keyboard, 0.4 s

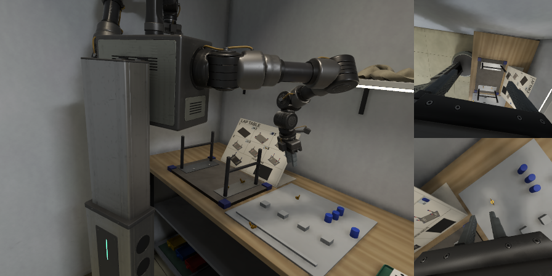R 407 391 1016, 33 94 13, 29 3 -96, 30. L -200 -70 1340, 0 100 0, 83 0 55, 110. Base. Camera 573, 2 29 96, 100 -6 0

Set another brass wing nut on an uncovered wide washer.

R> d39 f88 s15 k1 q13
